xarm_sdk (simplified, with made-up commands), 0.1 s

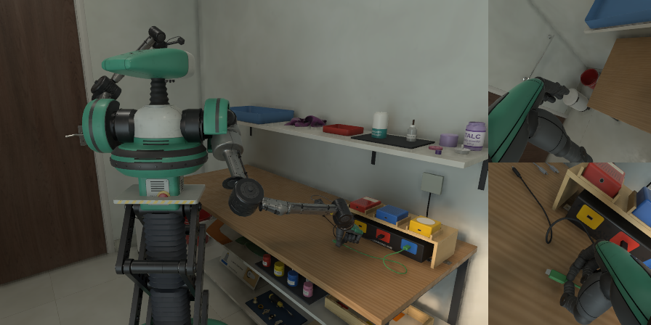R -15 -663 17, 11 11 -99, 69 -73 0, 0, tips 17 36 106, 19 52 108, 7 45 63, -10 42 57, -22 42 52. L 484 77 625, 0 0 -100, -100 0 0, 96, tips 15 12 123, 21 -106 124, 4 -106 125, -13 -107 122, -28 -104 102. Base. Camera -1097 -319 636, 97 2 -26, 2 -100 -1
right.set_servo_cartesian([-15.3, -663.2, 17.0, -179.9, -9.2, 43.4])
right.set_gripper_position(0)
right.move_thumb(17.3, 36.5, 106.1)
right.move_index(19.1, 51.6, 107.7)
right.move_middle(6.5, 45.0, 63.4)
right.move_ring(-10.1, 42.2, 56.8)
right.move_little(-21.7, 41.8, 51.5)
left.set_servo_cartesian([484.2, 76.7, 625.3, 179.8, 0.1, -90.0])
left.set_gripper_position(850)
left.move_thumb(15.0, 12.0, 123.1)
left.move_index(21.1, -105.7, 124.2)
left.move_middle(4.0, -106.2, 125.3)
left.move_ring(-12.5, -106.9, 121.5)
left.move_little(-28.1, -104.4, 102.2)
base.move(0.0, 0.0, 0.0)

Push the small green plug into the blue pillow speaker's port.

right.set_servo_cartesian([-22.2, -668.4, 34.5, -179.9, -9.2, 29.4])
right.move_thumb(17.6, 40.7, 104.0)
right.move_index(19.8, 47.6, 105.4)
right.move_middle(6.5, 44.3, 63.7)
right.move_ring(-10.5, 41.7, 57.2)
right.move_little(-21.3, 41.7, 51.6)
left.set_servo_cartesian([484.2, 77.0, 625.2, 179.8, 0.1, -90.0])
base.move(0.1, -0.1, 0.0)
